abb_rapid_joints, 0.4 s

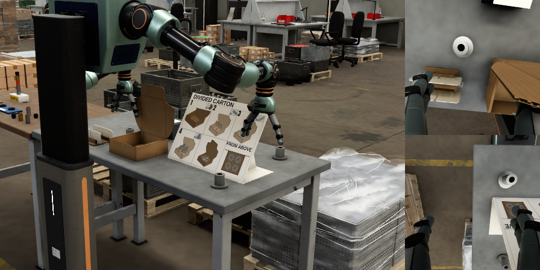R joints -11 67 109 65 -86 -73, 385 -468 1027, 0 0 -100, 0 100 0, 126, tips 0 -75 146, 12 74 147, -12 74 147. L joints 10 20 98 21 -108 93, 463 342 969, 0 0 -100, 0 -100 0, 126, tips 0 75 145, 12 -74 147, -12 -74 147. Torso joints 875. Base. Camera -1120 -1480 1548, 73 62 -28, 65 -76 1
T_ROB_R: MoveAbsJ [-11.4,67.2,108.6,65.0,-86.2,-72.9], vmax, fine, tool0;
T_ROB_R: g_MoveTo 126.1;
T_ROB_R: Set_thumb [0.0,-74.9,145.6];
T_ROB_R: Set_index [11.5,73.6,146.7];
T_ROB_R: Set_middle [-11.5,73.6,146.7];
T_ROB_L: MoveAbsJ [10.0,20.3,98.4,21.0,-107.9,93.0], vmax, fine, tool0;
T_ROB_L: g_MoveTo 126.1;
T_ROB_L: Set_thumb [0.0,75.0,145.5];
T_ROB_L: Set_index [11.5,-73.9,146.6];
T_ROB_L: Set_middle [-11.5,-73.9,146.6];
Set_torso [875.1];
Set_base [0.0,0.0,0.0];

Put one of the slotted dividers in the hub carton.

T_ROB_R: MoveAbsJ [-11.1,66.9,108.5,64.8,-86.6,-73.0], vmax, fine, tool0;
T_ROB_L: MoveAbsJ [1.6,31.9,102.7,32.2,-101.4,80.0], vmax, fine, tool0;
T_ROB_L: g_MoveTo 100.9;
T_ROB_L: Set_thumb [0.0,58.7,145.9];
T_ROB_L: Set_index [11.5,-55.3,147.0];
T_ROB_L: Set_middle [-11.5,-55.3,147.0];
